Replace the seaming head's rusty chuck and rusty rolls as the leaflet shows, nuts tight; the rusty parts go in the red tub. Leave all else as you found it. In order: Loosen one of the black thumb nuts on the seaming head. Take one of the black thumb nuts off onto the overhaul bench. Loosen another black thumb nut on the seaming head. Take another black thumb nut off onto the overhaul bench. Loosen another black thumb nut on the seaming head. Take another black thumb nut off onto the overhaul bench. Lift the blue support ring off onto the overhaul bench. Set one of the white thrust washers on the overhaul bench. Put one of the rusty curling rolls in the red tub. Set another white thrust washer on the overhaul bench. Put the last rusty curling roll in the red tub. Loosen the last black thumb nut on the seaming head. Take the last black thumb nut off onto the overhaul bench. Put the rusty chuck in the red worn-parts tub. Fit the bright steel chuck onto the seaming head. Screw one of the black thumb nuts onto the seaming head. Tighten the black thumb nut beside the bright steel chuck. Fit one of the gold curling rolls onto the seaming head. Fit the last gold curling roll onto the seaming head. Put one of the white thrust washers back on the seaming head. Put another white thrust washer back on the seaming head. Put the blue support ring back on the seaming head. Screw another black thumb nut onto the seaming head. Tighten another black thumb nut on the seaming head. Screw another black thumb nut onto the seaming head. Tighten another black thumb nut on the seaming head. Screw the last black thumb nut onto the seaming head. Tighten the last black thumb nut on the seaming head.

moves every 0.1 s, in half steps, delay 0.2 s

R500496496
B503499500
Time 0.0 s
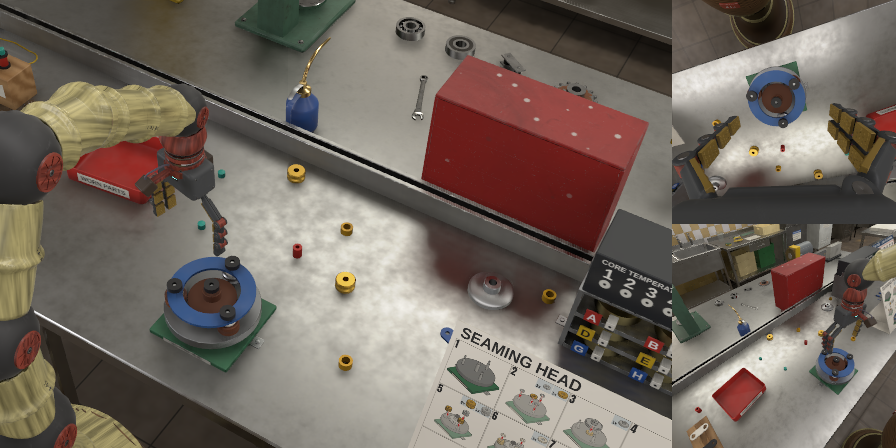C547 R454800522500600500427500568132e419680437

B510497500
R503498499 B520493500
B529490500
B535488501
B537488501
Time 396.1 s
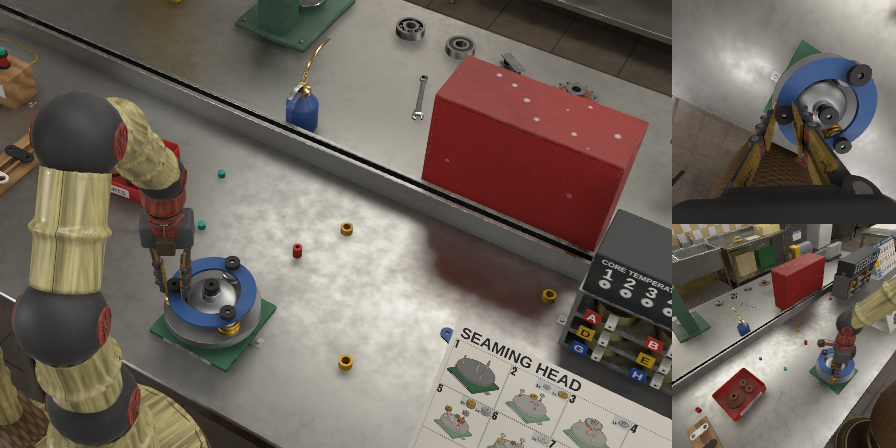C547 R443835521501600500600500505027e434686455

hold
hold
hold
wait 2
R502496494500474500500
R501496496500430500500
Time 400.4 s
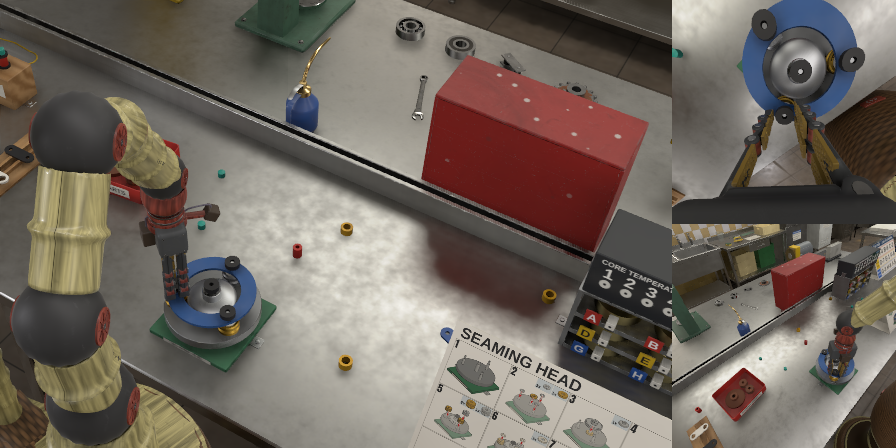C547 R443835522499600500536500407031e434686454

hold
hold
hold
R501496498500524500500
R501496498500570500500
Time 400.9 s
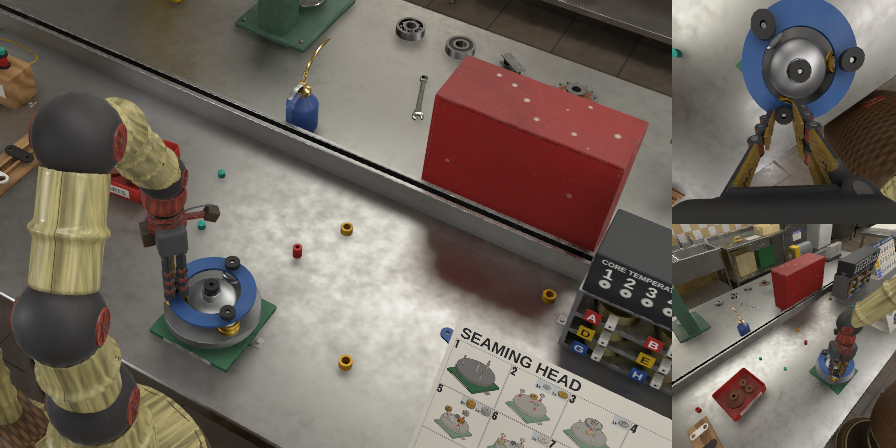C547 R443835521499600500536500407028e434686454

R501496498500606500500
R499496497498620499500
R499496497498620499500
R500496496500620500500
R500496496500622500500
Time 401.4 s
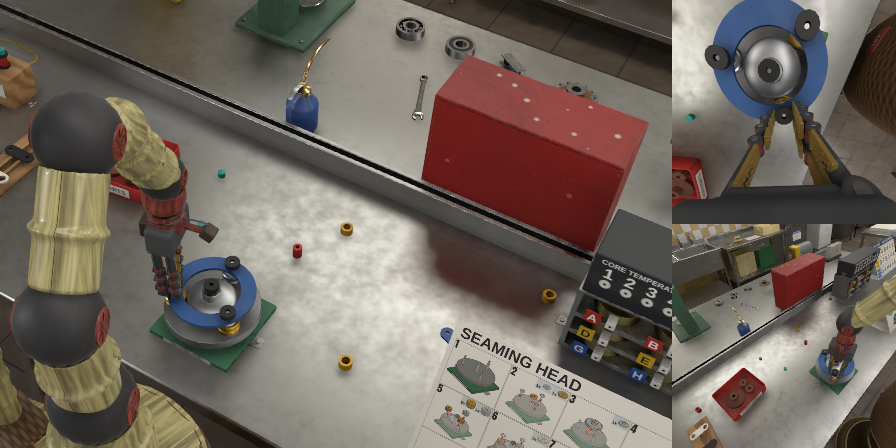C547 R443835522500600500466500406028e434686454

R500496496500622500500
R500496496499622502500
R498496495499620502500
R498496495499622502500
R498496495499622502500
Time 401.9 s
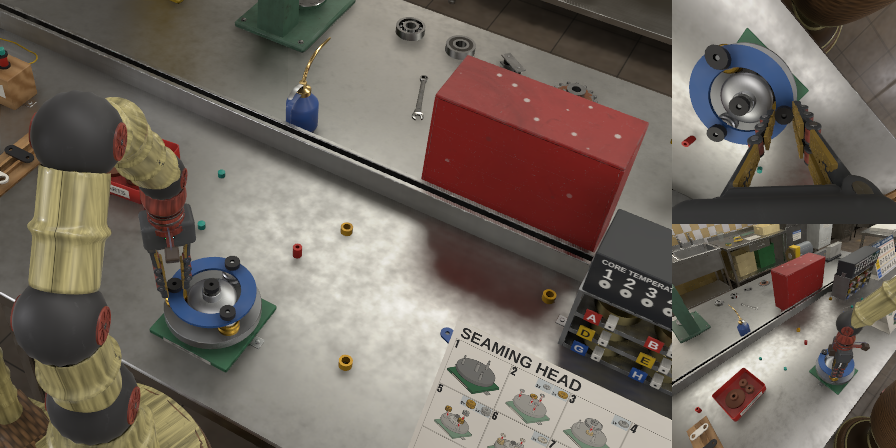C547 R444835522500600501400500492028e434686454

R496496494499622502500
R496496494499620502500
R496496494499620502500
R495496496499622502500
R495494496499622502500
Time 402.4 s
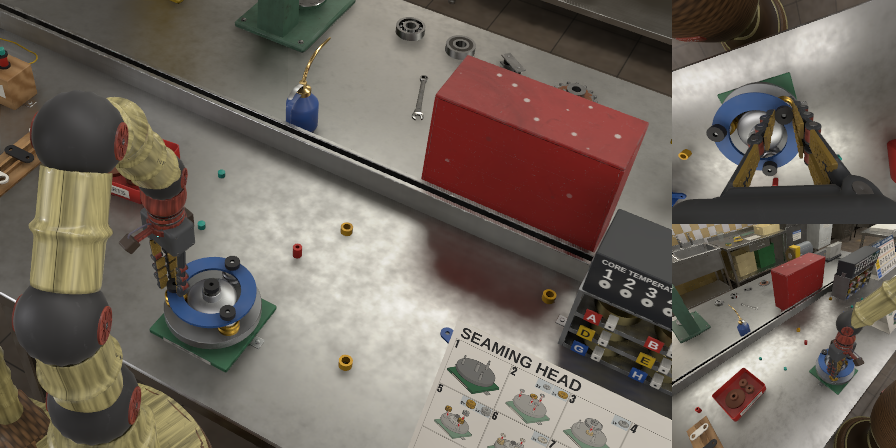C547 R444835522501600500435500576028e434686454

R495494496499622502500
R495494496501622503500
R494494498501622503500
R494494498501620503500
R494494498501620503500
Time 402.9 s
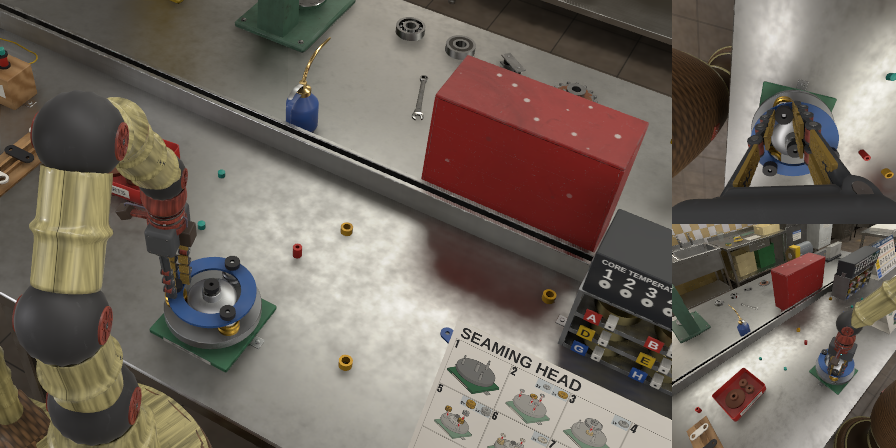C547 R444835521501600500543500590028e434686454

R496494499502622501500
R496494500500622500500
R496494500502596501500
R496494500502552501500
hold
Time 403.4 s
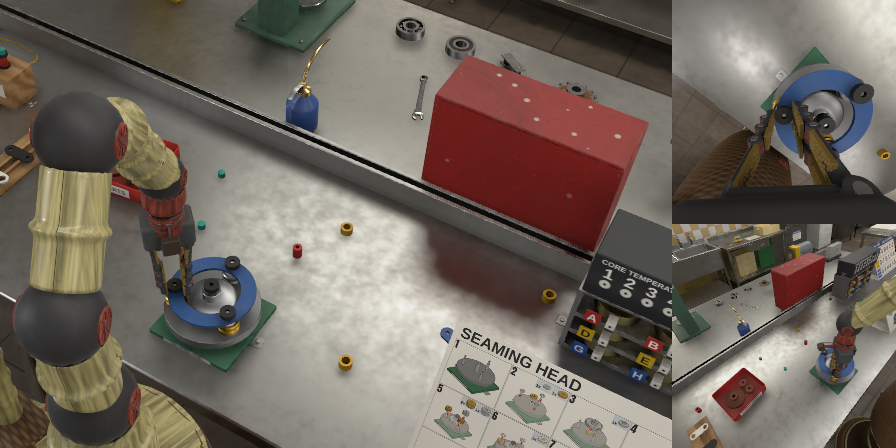C547 R444835521501600500598499519028e434686455

hold
hold
R498494499502498501510
hold
hold
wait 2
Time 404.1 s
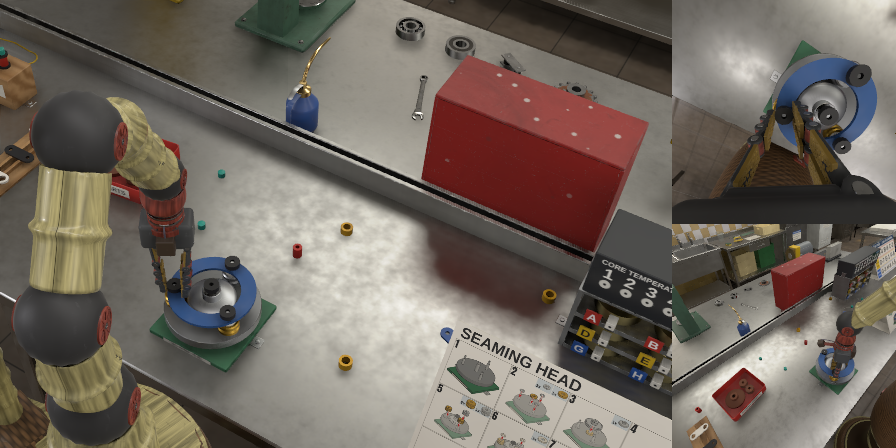C547 R444835521501600500600499506028e434686455

hold
R499496497499500502500
hold
R501498498500476500500
R501498496502430501500
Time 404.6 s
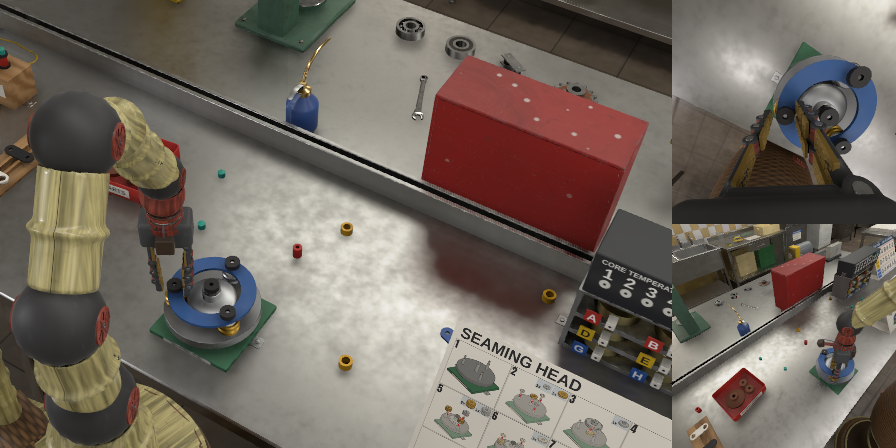C547 R443834522500600500600500506038e434686454

R500496496502394501500
R500496496500380500500
R499496497501378498500
R501498498500378500500
R501498498500380500500
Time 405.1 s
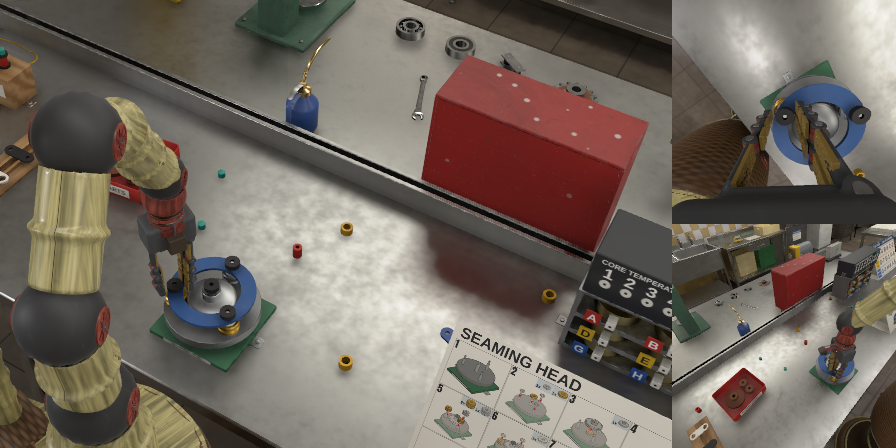C547 R443835521500600500571500570038e434686454

R501496496500380500500
R500496496502380501500
R500496496502378501500
R501498498500378500500
R501496498500378500500
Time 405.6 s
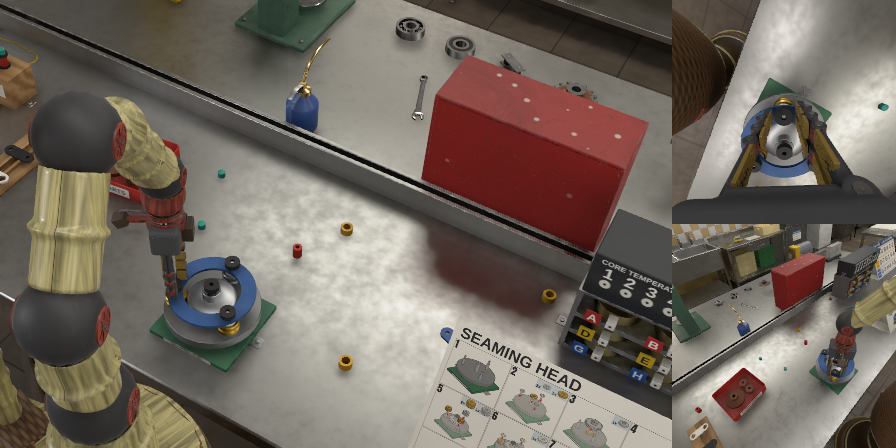C547 R443835521500600500476500597038e434686454

R501496498500380500500
R501496498500380500500
R500498496500380500500
R499498497502378501500
R499498497502378501500
